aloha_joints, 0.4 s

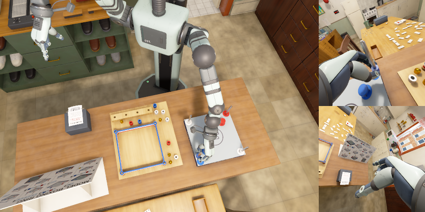R joints 157 -1 18 35 74 -74 -64, 519 -216 534, 0 0 -100, 100 0 0, 61, tips 13 -11 103, 13 89 104, 5 36 63, -8 34 55. L joints 131 13 -33 96 -24 11 37, 588 428 111, 34 -32 -88, -70 -72 -1, 15, tips 12 -26 104, 20 -53 105, 5 -53 105, -9 -36 46. Torso joints 755. Base. Camera 829 333 1137, -37 -16 -92, -38 92 -1
[2.286, 0.222, -0.575, 1.670, -0.427, 0.193, 0.641, 0.18, 0.012, -0.026, 0.104, 0.020, -0.053, 0.105, 0.005, -0.053, 0.105, -0.009, -0.036, 0.046, 2.732, -0.010, 0.313, 0.611, 1.300, -1.295, -1.124, 0.75, 0.013, -0.011, 0.103, 0.013, 0.089, 0.104, 0.005, 0.036, 0.063, -0.008, 0.034, 0.055, 0.755, 0.000, 0.000, 0.000]

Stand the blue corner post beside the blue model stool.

[2.209, 0.272, -0.564, 1.578, -0.397, 0.192, 0.672, 0.00, 0.013, -0.037, 0.101, 0.019, -0.048, 0.103, 0.005, -0.048, 0.103, -0.009, -0.036, 0.046, 2.734, -0.009, 0.315, 0.613, 1.303, -1.293, -1.127, 0.76, 0.013, -0.010, 0.103, 0.013, 0.089, 0.104, 0.005, 0.037, 0.063, -0.008, 0.033, 0.056, 0.755, 0.000, 0.000, 0.000]
